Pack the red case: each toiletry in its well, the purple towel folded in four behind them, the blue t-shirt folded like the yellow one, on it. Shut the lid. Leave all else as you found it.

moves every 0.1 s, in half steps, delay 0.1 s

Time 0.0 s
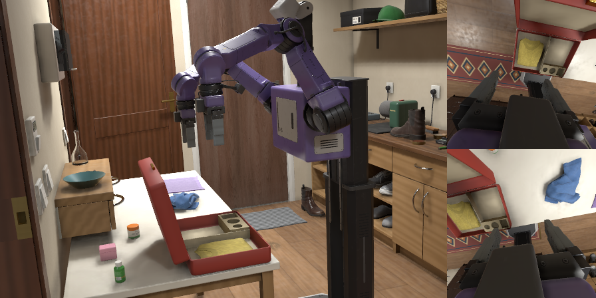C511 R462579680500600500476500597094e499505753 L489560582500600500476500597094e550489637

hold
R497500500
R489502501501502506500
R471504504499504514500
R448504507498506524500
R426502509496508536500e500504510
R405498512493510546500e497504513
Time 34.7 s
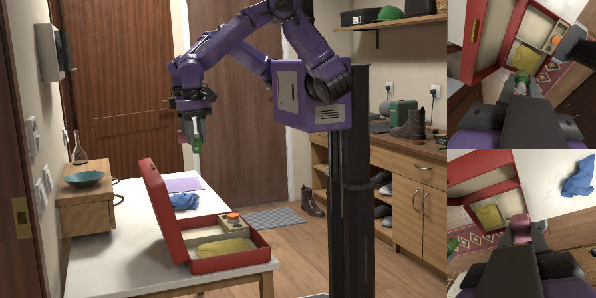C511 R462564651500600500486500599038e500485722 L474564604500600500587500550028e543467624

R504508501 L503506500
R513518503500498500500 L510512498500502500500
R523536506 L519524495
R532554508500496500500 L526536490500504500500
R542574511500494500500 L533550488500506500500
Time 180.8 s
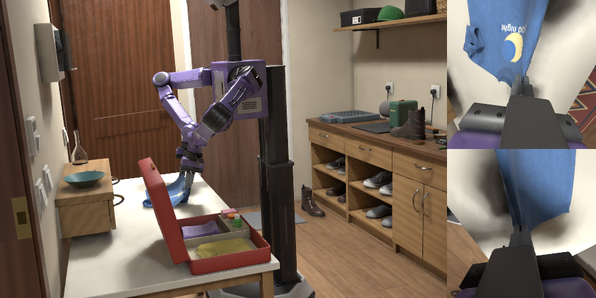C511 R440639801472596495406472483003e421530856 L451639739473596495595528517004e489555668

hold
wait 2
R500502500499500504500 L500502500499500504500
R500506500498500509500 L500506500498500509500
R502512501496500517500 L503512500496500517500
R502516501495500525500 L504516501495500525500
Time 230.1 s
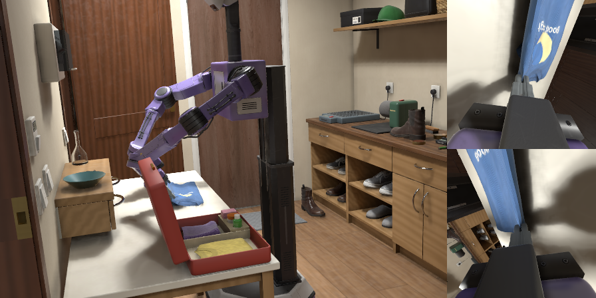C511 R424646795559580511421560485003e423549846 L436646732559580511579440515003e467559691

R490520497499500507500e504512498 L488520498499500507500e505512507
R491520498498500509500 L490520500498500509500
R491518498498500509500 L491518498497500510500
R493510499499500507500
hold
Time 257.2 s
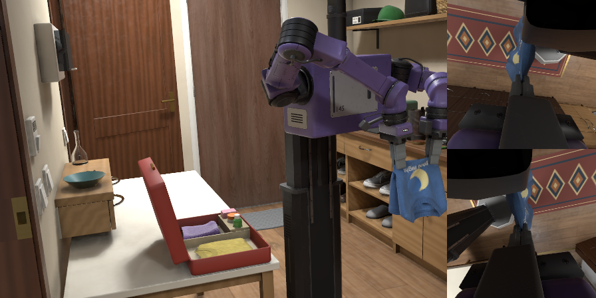C511 R623588581512599503523500403006e548494551 L648588587488599498477499597005e718544642

B523500500
B517500500
B509500500
B503500499
B500500494
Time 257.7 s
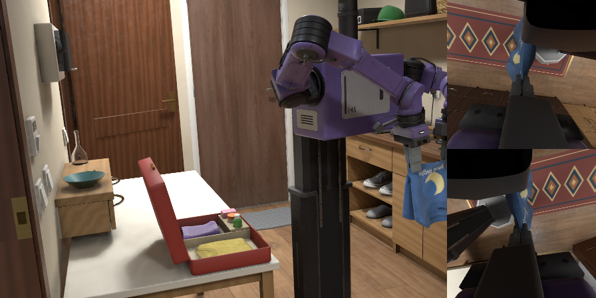C511 R627588572512599503523500403006e552494544 L653589578488599498477499597005e722544635

B500500487
B500500479
B500500472
B500500466
B500500460
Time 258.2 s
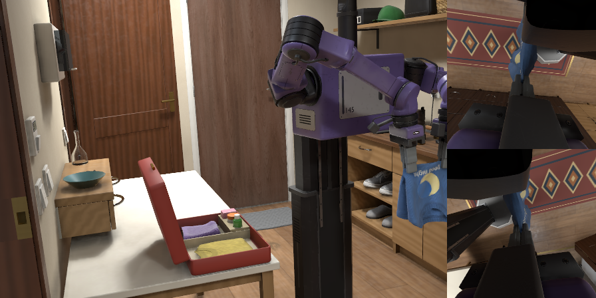C511 R622588571512599502517500401006e543494548 L647588575488599498484499599005e720544624

B500500453
R497500500 B500500447
B500500442
R498500499500502500500 L498500499 B500500437
L497500500500502500500 B500500432
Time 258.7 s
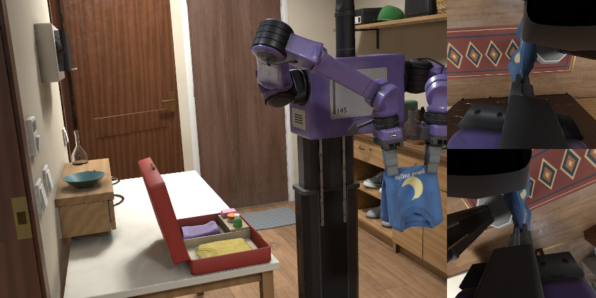C511 R605588567512599500498500400006e523494561 L632588566488599501503500600005e712544600

R499498502 B500500428
B499500425
B499500421
B500500418
B501500416
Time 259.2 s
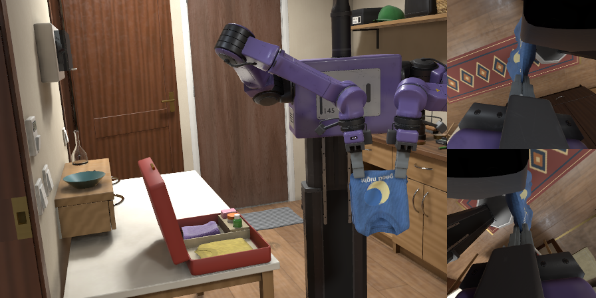C511 R581588567511599496469500405006e500493585 L606588559488599504531500595005e692544569

R498500499 L498500499 B500500416
B500500415
B500500414
B500500414
B500500415
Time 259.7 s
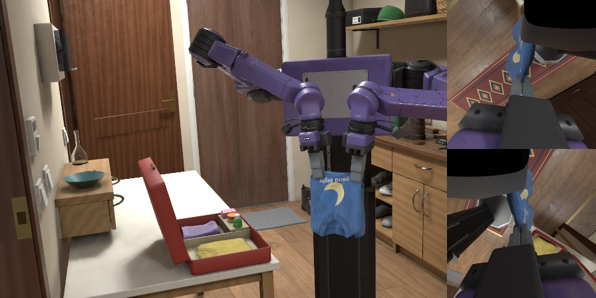C511 R555588575510599493441500419006e484493617 L576588560490599508559499581005e661544542

B500500417
B500500420
B500500423
B500500426
B500500430
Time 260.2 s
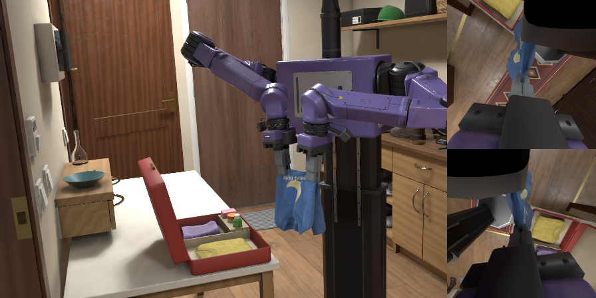C511 R534588590507599490420500440006e479493651 L550588569493599510580499560005e626544527

B500500434
B500500439
B500500445
R503500500 L503498500 B500500451
B500500456
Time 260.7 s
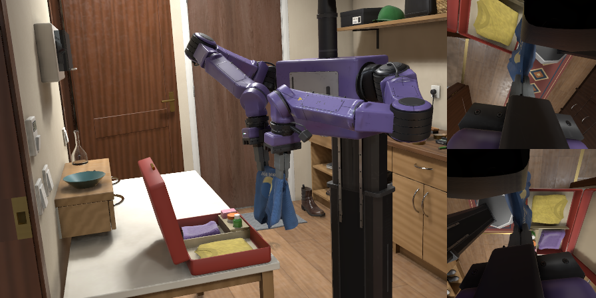C511 R522588606505599489408500460006e481493676 L532588582496599511592499540005e598544523

R501500498 B500500462
L501500498 B500500469
B500500477
R501500498 B500500484
L501500498 B500500491
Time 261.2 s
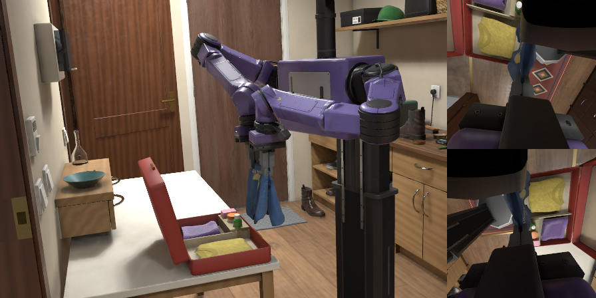C511 R517588614503599488404500471006e485493688 L524588589497599512596499528005e584544523

hold
hold
hold
hold
hold
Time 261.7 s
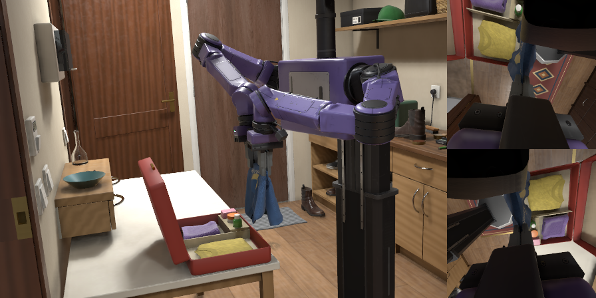C511 R517588615503599488404500472006e485493688 L524588590497599512596500527005e583544523

hold
hold
hold
hold
hold
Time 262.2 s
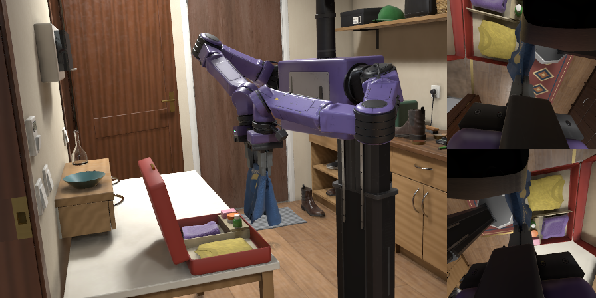C511 R517588615503599488404500472006e485493688 L524588590497599512596500527005e583544523

hold
hold
hold
hold
hold
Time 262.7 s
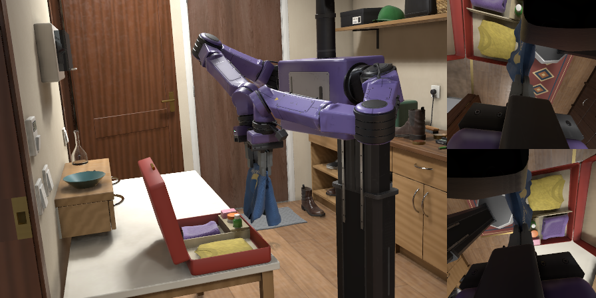C511 R517588615503599488404500472006e485493688 L524588590497599512596500527005e583544523

hold
hold
hold
hold
R493500499499500502500 L493500499499500504500
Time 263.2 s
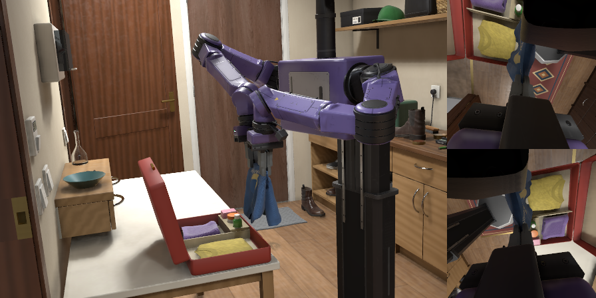C511 R517588615503599488404500472006e485493688 L524588590497599512596500527005e583544523

R484502497498500506500 L483502496498500509500
R467504493494502513500 L468504492496500515500
R454506490494502521500 L453506488494500521500
R442508486491502526500 L440506485491502526500e494520508
R433508484492502529500 L430508484490502531500e494528511
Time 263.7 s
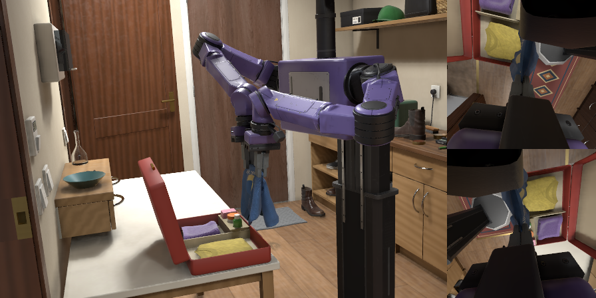C511 R511589614495599486404491473006e486492688 L518589588488599509596509527005e583545524

R424510482491502534500e507492485 L423510483491502534500e495532512
R421510482491502536500e507494482 L421512482491502536500e498530512
R424512482491502536500 L423512481491502536500e501532511
R430512484491502534500 L427510482489502535500
R433512484491500534500 L431512483491500534500
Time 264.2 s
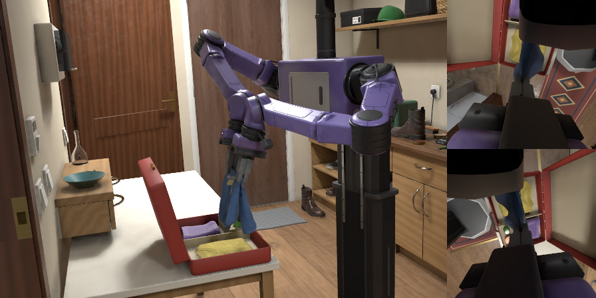C511 R495592610471594480409467475006e487491684 L502592585465594503591533524005e582552527

R435514485491500534500 L433514484491500534500
R433516484491500534500 L433518484491500534500e504530511
R433520484491502534500 L431520483491502536500e504532514
R430522484489502535500 L431522483491502536500e506534515
R435522485489500535500 L433522484491500536500e504532514
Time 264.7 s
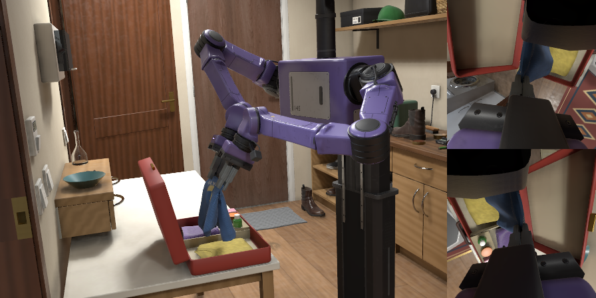C511 R480595607449582474420444479006e487493678 L487595581444583498580556521005e582558529

R440518485492500532500 L439520486491500534500e501528514
R450518488493500528500 L448518488492500529500e501524511
R462512490494500521500 L461514491494500523500
R474510494494500516500 L474512494496500517500
R484504497 L485506496
